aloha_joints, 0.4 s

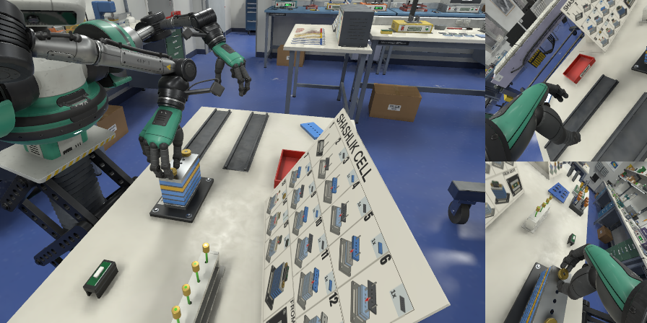R joints 128 11 -116 100 108 -105 165, 428 -62 120, 0 0 -100, 3 -100 0, 25, tips 15 27 124, 24 67 125, 6 66 126, -10 40 66, -21 39 60. L joints 71 102 -47 131 91 -63 24, 414 323 183, 1 -1 -100, -98 20 -1, 77, tips 15 -1 124, 24 -93 126, 6 -93 125, -10 -40 66, -21 -39 60. Torso joints 230. Base. Camera 777 -516 496, -30 78 -54, 93 36 0
[1.233, 1.776, -0.820, 2.294, 1.589, -1.104, 0.411, 0.80, 0.015, -0.001, 0.124, 0.024, -0.093, 0.126, 0.006, -0.093, 0.125, -0.010, -0.040, 0.066, -0.021, -0.039, 0.060, 2.234, 0.201, -2.017, 1.739, 1.885, -1.827, 2.878, 0.26, 0.015, 0.027, 0.124, 0.024, 0.067, 0.125, 0.006, 0.066, 0.126, -0.010, 0.040, 0.066, -0.021, 0.039, 0.060, 0.230, 0.000, 0.000, 0.000]

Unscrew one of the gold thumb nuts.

[1.232, 1.777, -0.822, 2.294, 1.588, -1.102, 0.410, 0.80, 0.015, -0.001, 0.124, 0.024, -0.093, 0.126, 0.006, -0.092, 0.125, -0.010, -0.040, 0.066, -0.021, -0.039, 0.060, 2.248, 0.206, -2.028, 1.761, 1.872, -1.808, 2.847, 0.05, 0.015, 0.028, 0.124, 0.024, 0.060, 0.126, 0.006, 0.065, 0.125, -0.010, 0.040, 0.065, -0.021, 0.039, 0.060, 0.230, 0.000, 0.000, 0.000]
